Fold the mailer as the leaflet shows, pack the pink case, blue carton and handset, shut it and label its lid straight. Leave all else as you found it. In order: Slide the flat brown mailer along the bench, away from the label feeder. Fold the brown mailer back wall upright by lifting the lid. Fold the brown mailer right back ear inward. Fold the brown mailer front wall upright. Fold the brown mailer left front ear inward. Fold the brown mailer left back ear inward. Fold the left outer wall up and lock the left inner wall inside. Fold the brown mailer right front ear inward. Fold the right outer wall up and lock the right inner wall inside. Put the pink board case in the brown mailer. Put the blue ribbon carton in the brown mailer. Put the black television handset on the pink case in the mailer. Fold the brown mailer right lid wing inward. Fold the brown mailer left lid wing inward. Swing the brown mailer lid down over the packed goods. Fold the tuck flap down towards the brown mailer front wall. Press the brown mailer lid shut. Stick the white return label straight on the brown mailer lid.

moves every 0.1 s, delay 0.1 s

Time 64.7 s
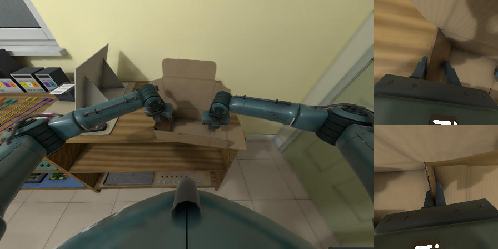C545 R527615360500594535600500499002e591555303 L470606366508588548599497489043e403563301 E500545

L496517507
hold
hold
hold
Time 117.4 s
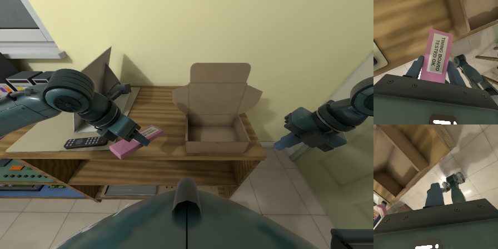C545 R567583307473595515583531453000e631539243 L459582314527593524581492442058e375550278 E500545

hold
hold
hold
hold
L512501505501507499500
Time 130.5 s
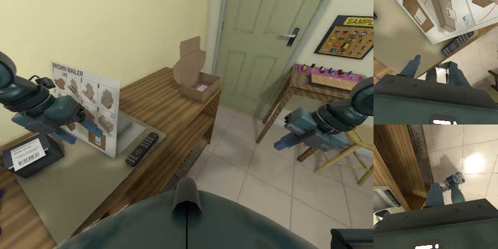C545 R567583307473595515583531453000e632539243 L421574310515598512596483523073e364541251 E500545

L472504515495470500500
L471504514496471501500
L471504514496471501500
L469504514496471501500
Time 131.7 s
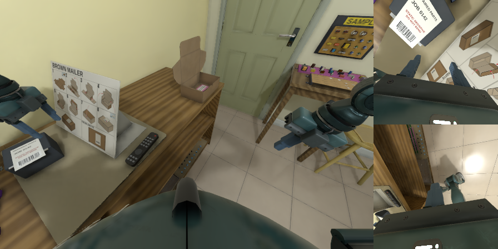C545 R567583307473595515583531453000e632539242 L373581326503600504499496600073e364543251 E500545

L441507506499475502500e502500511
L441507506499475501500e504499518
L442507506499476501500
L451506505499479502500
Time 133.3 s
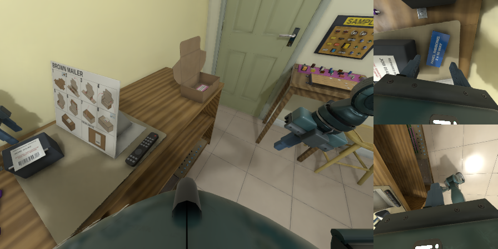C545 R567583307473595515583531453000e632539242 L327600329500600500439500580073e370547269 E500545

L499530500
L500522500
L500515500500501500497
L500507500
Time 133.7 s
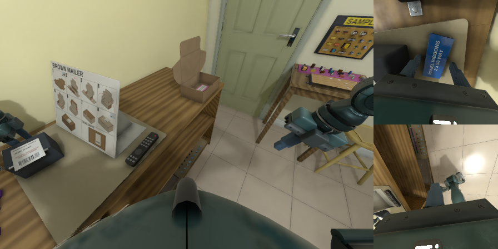C545 R567583307473595515583531453000e632539243 L326612330500600500440500580072e372552270 E500545

L500502500500500500497
hold
L500499500500500500497
hold
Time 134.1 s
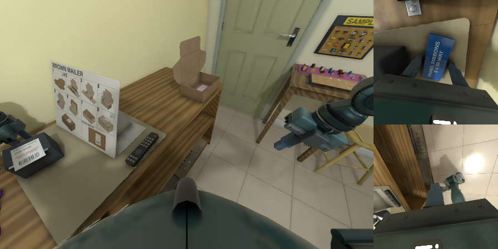C545 R567583307473595515583531453000e632539243 L326613330500600500440500580064e372553271 E500545

L500500499500500500497
hold
L500500500500500500497
hold
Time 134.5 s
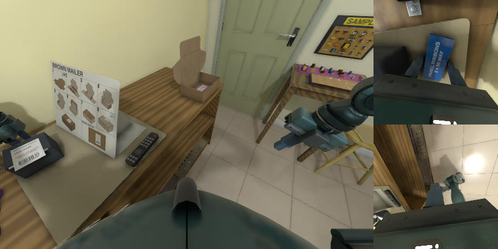C545 R567583307473595515583531453000e632539243 L326613329500600500440500580058e372553270 E500545

L500500500500500500497
hold
L500500500500500500497
hold
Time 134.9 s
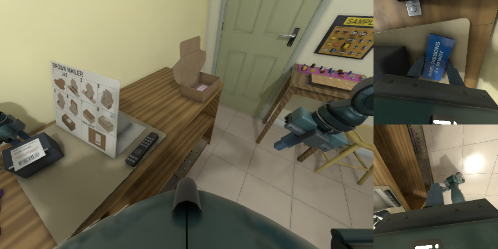C545 R567583307473595515583531453000e632539243 L326613329500600500440500580052e372553270 E500545

L500500500500500500497
hold
L500500500500500500497
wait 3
L500484501
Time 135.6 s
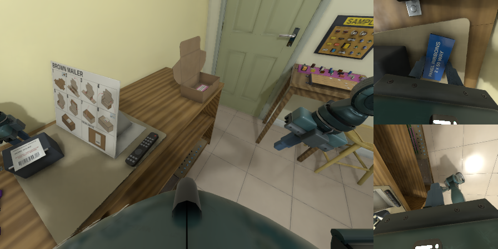C545 R567583307473595515583531453000e632539243 L326613329500600500440500580049e372553270 E500545

L500466501
L500451500
L502445500500501500500
L512450498501505500500e492483486
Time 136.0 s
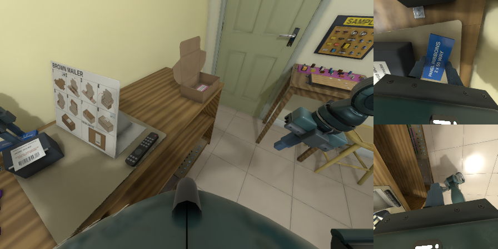C545 R567583307473595515583531453000e632539243 L326600330500600500440500580049e371548270 E500545

L525462496501510500500e489490475
L538477493501516499500e488495468
L550488492501521499500
L557494489501524499500
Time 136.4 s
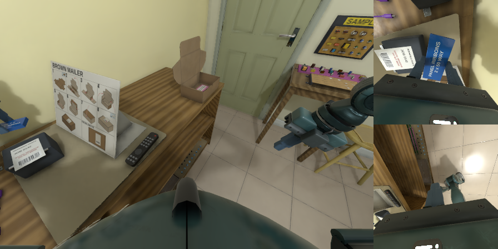C545 R567583307473595515583531453000e632539243 L336582328500600502453498588049e366543260 E500545

L560494489501525498500
L561493490501526498500
L561493490502526498500
L558493490502527498500
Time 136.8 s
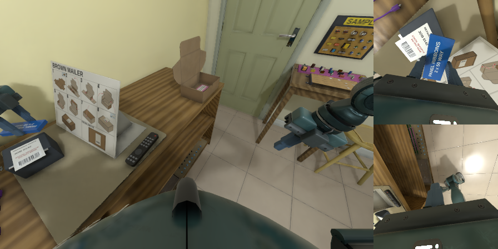C545 R567583307473595515583531453000e632539243 L362579324501600504488497599049e363541249 E500545

L555494489502527498500
L551495489502528499500
L547496489503528499500
L543497489503529498500
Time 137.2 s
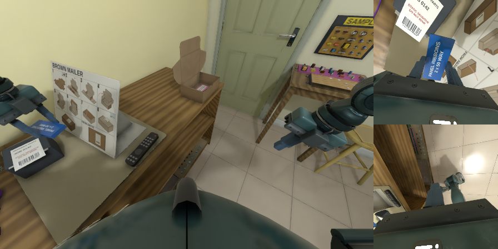C545 R567583307473595515583531453000e632539243 L388576318503600507534493594049e363541246 E500545

L540497489503530498500
L537498489504530499500
L534498489505530499500
L533498488505530499500
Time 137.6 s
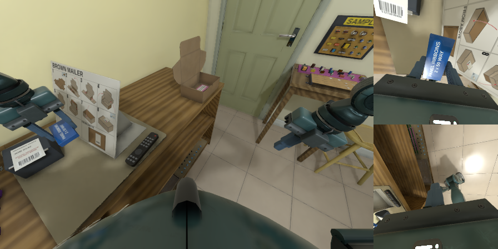C545 R567583307473595515583531453000e632539243 L403574314507599509567488573049e363541246 E500545

L532498488504530499500
L531499488504530499500
L530499488505530499500
L531498488505530500500e501499510
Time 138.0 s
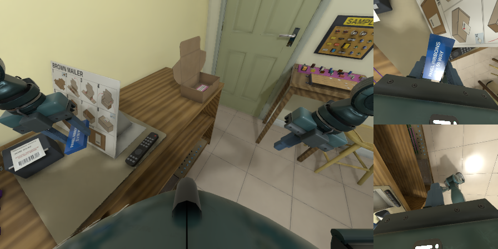C545 R567583307473595515583531453000e632539243 L418574308513598512593484534049e363541248 E500545

L531498488504530500500
L526498490504526499500
L521499492503520499500
L513500495501512500500
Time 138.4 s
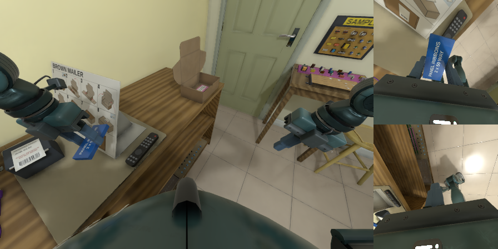C545 R567584307473595515583531453000e632539242 L430573303519598512598483490049e364542252 E500545

L504500499500504500500
hold
hold
L500500500
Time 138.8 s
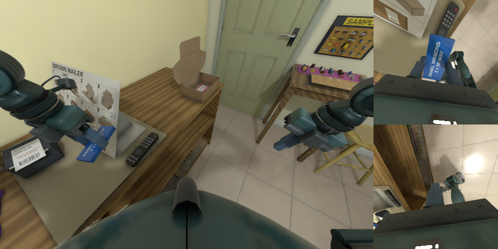C545 R567584307473595515583531453000e632539243 L434573302520597511596483479049e365542255 E500545

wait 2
B500499501
B501497502
B502495504
B503493505
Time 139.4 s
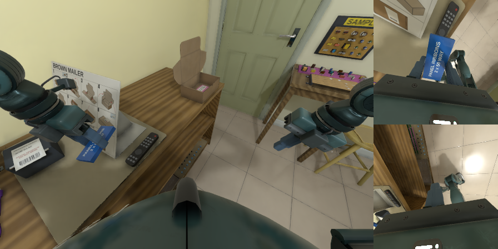C545 R567584307473595515583531453000e632539243 L434573302520597511596483479049e365542255 E500545

B504491507
B505489508
B505488509
B506486510
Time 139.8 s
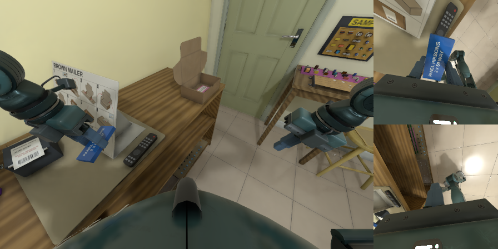C545 R567584307473595515583531453000e632539243 L434573302520597511596483479049e365542254 E500545

B506484512
B507483513
B508481515
B509479516
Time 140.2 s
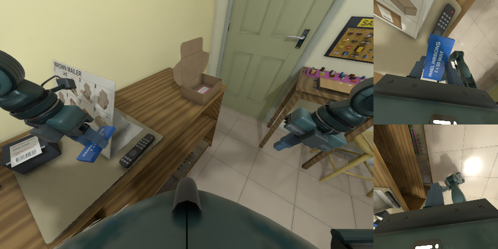C545 R567584307473595515583531453000e632539243 L434573302520597511596483479049e365542255 E500545

B509478517
B510477518
B511475519
B511473520
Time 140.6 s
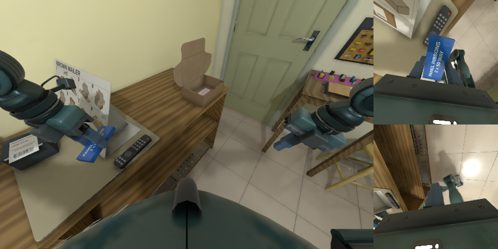C545 R567584307473595515583531453000e632539243 L434573302520597511596483479049e365542255 E500545

B512472521
B513471522
B513469523
B513468524
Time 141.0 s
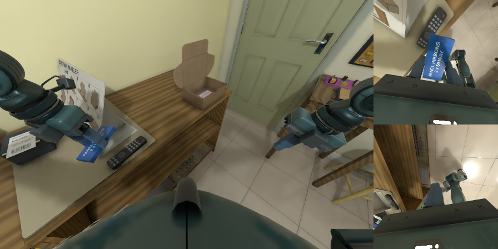C545 R567584307473595515583531453000e632539243 L434573302520597511596483479049e365542255 E500545

B514468525
B514467526
B515465526
B515464527
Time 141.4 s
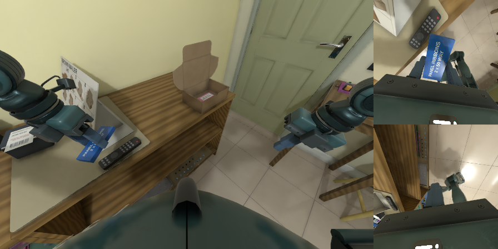C545 R567584307473595515583531453000e632539242 L434573302520597511596483479049e365542255 E500545

B516464528
B516463528
B516463528
B516462529
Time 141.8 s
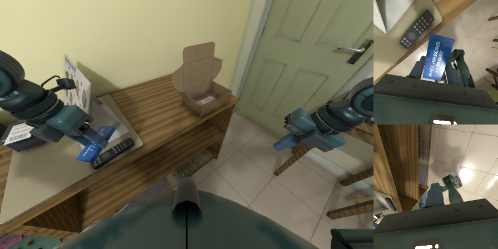C545 R567584307473595515583531453000e632539243 L434573302520597511596483479049e365542255 E500545

B517462529
B517461529
B517461530
B517460530
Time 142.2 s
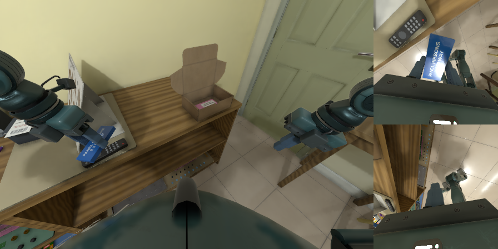C545 R567584307473595515583531453000e634539245 L434573302520597511596483479049e367542254 E500545

B517460530
B517460530
B517461530
B517461530
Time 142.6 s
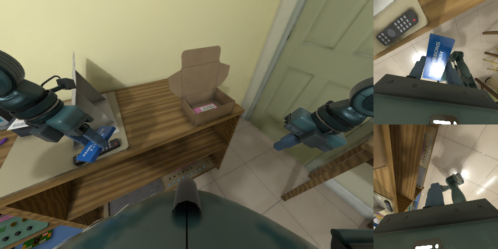C545 R567584307473595515583531453000e634539245 L434573302520597511596483479049e366542254 E500545

B517461530
B517461530
B517462529
B517462529
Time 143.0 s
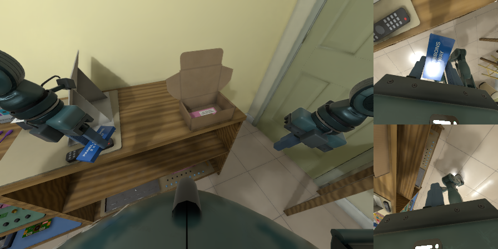C545 R567584307473595515583531453000e632539243 L434573302520597511596483479049e365542255 E500545

B516463528
B516463528
B516464527
B515465527
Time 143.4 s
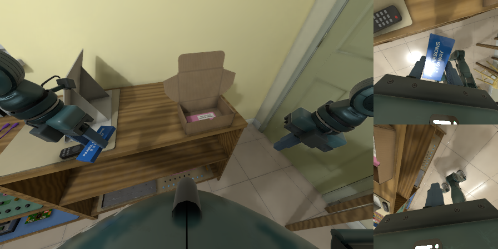C545 R567584307473595515583531453000e632539243 L434573302520597511596483479049e365542255 E500545

B514466526
B514466526
B514467525
B514469524
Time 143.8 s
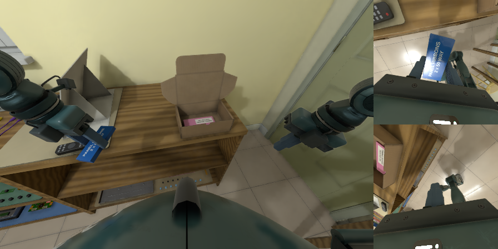C545 R567584307473595515583531453000e632539243 L434573302520597511596483479049e365542255 E500545

B513470523
B512471522
B512472521
B511474520
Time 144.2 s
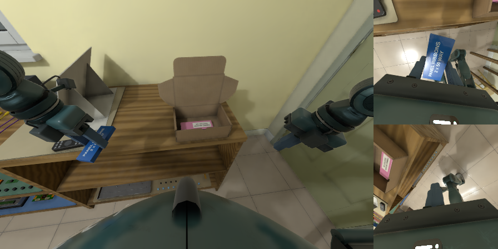C545 R567584307473595515583531453000e633539244 L434573302520597511596483479049e366542254 E500545

B510475519
B510476518
B510478516
B509480515
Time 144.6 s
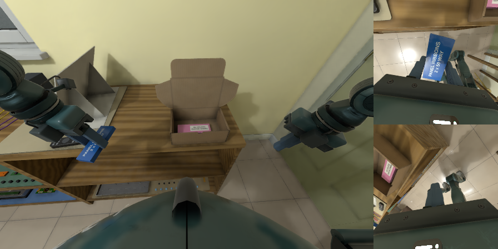C545 R567584307473595515583531453000e633539244 L434573302520597511596483479049e366542255 E500545

B508482514
B507483513
B506484512
B505486511
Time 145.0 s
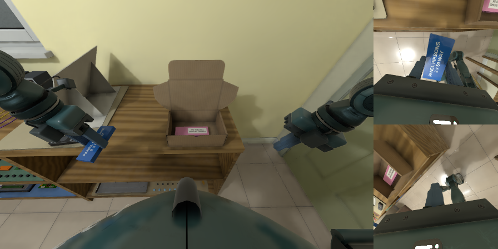C545 R567584307473595515583531453000e632539243 L434573302520597511596483479049e365542255 E500545

B505488509
B504490507
B504491506
B503493505
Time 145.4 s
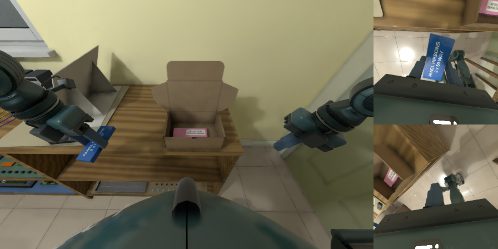C545 R567584307473595515583531453000e632539242 L434573302520597511596483479049e365542255 E500545

B502495504
hold
hold
hold
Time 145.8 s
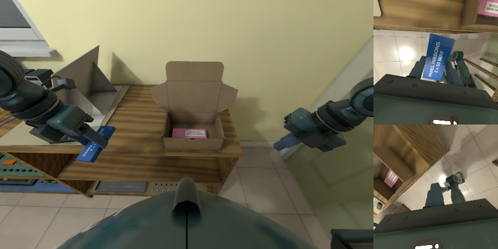C545 R567584307473595515583531453000e632539243 L434573302520597511596483479049e365542255 E500545

L510503509499498500500
L521507520498495500500
L530511529497493500500
L535513533497492500500
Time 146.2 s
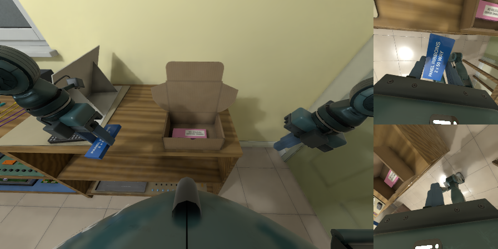C545 R567584307473595515583531453000e632539242 L440575308519598510597482484049e370547269 E500545

L538513535496492501500
L538513536496491501500
L538513536497491500500
L538513536497492500500
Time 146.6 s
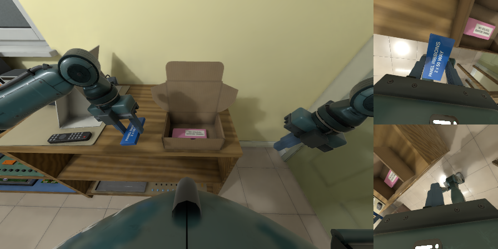C545 R567584307473595515583531453000e632539242 L456581324518598506598482498049e386552290 E500545

L538513536497492501500
L539513535498494502500
L540513531498499505500e547497528
L540513526498504508500e552493526
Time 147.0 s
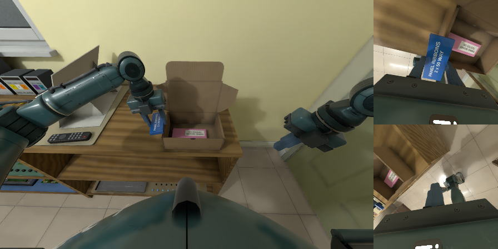C545 R567584307473595515583531453000e632539243 L471587338516599503598484508049e400554301 E500545

L535511520500508510500e551492521
L528508514500510510500e543492514
L515503507500506506500
L504500502501502502500
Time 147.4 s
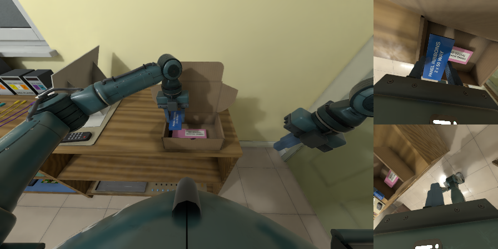C545 R567584307473595515583531453000e632539243 L486592347501600499600499499049e422551310 E500545

L499500500
hold
L500502500
L499508499500499499500
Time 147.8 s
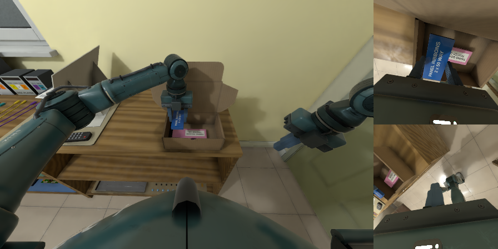C545 R567584307473595515583531453000e632539242 L488592347500600500600500497049e424550310 E500545

L499516499
L499525499500499500500
L500531500
L500530500
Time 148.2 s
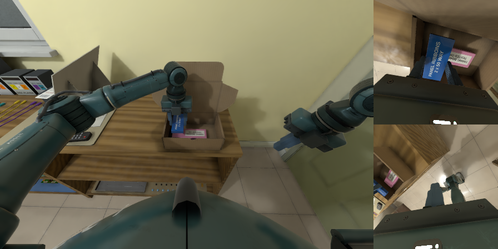C545 R567584307473595515583531453000e632539242 L487599347500600500600500498049e423554310 E500545

L500525500
L500517500
L500511500500500500515
hold
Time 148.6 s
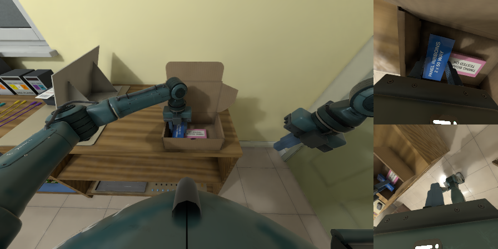C545 R567584307473595515583531453000e632539242 L487610347500600500600500499049e423559308 E500545

hold
L500500500
hold
hold
L500485500
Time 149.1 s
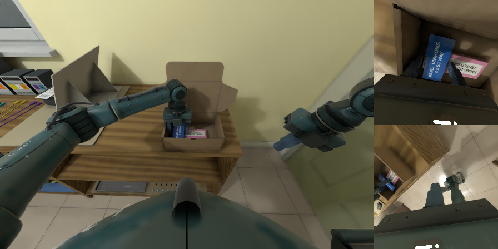C545 R567584307473595515583531453000e632539242 L487611347500600500600500499064e423560308 E500545

L500468500
L499455498e498476505
L494451494500500500504
L481461487500503500500e479477498
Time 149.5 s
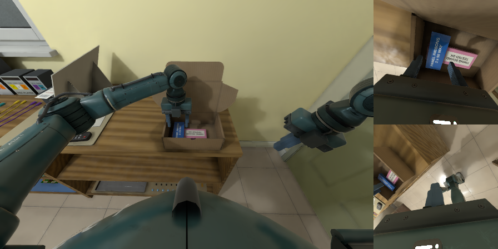C545 R567584307473595515583531453000e632539242 L487596346500600500600500499064e423554310 E500545

L467478482500507501500e464482491
L453494487499513502500e459491486
L445503495498518502500e458498482
L442507500498520502500e456500477
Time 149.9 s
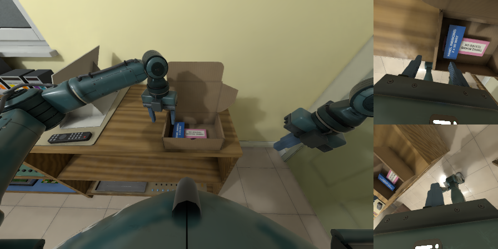C545 R567584307473595515583531453000e632539243 L470588340498600500599502484068e409546306 E500545

L441507501499521502500
L441508500499521502500
L441508500499521502500
L441507501499521502500
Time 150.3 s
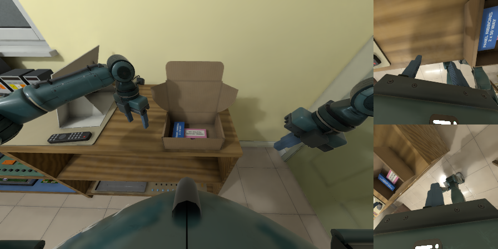C545 R567583307473595515583531453000e632539242 L444591340496600500589504454068e391546295 E500545

L441507501499521502500
L442507501499521502500
L442507501500521502500e478494472
L441507501500521502500
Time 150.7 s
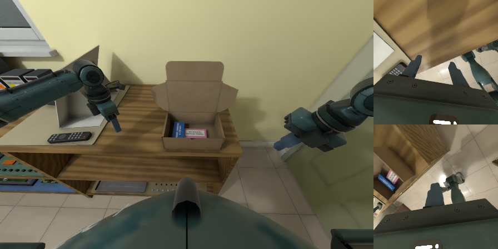C545 R567583307473595515583531453000e632539242 L418594341493600501569505428068e379547282 E500545

L441506501499521502500
L442507501499521503500
L442507501500521502500
L442507500500521502500
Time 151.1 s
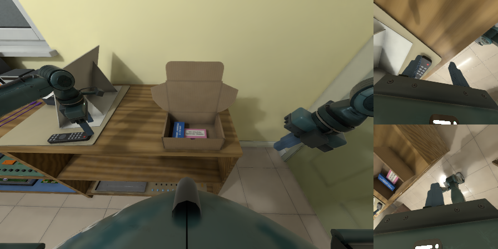C545 R567584307473595515583531453000e632539242 L392597341491600503543507410068e371545271 E500545

L443507500499520502500
L452506501499518502500
L464504501500514502500
L480502500
